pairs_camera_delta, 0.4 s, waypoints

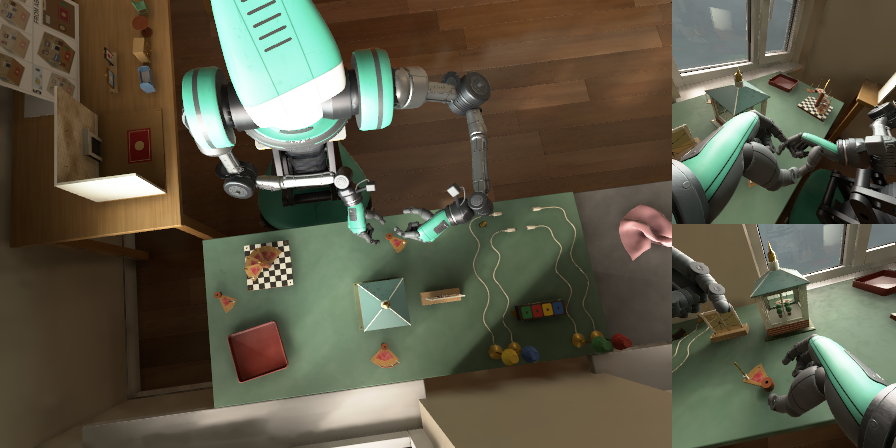R 141 25 1233, 71 34 61, -29 94 -18, 33, tips 15 13 124, 15 80 126, 6 43 74, -10 40 66, -21 39 59. L 195 -10 1107, -65 -22 73, 47 -87 16, 28, tips 15 -17 124, 15 -77 125, 6 -44 74, -10 -40 66, -21 -39 59. Base. Camera 2022, 0 -18 -98

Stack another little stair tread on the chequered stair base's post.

R: position x=+27 y=+12 z=+27 grip=-12 thumb thumb_x=+0 thumb_y=+8 thumb_z=+0 index index_x=+0 index_y=-10 index_z=+0 middle middle_x=+0 middle_y=+0 middle_z=+0 ring ring_x=+0 ring_y=+0 ring_z=+0 little little_x=+0 little_y=+0 little_z=+0 | L: position x=+0 y=+0 z=+0 grip=+1 thumb thumb_x=+0 thumb_y=-1 thumb_z=+0 index index_x=+0 index_y=-1 index_z=+0 middle middle_x=+0 middle_y=+0 middle_z=-1 ring ring_x=+0 ring_y=+0 ring_z=+0 little little_x=+0 little_y=+0 little_z=+0 | base forward=+0 left=+0 turn_left=+0.0
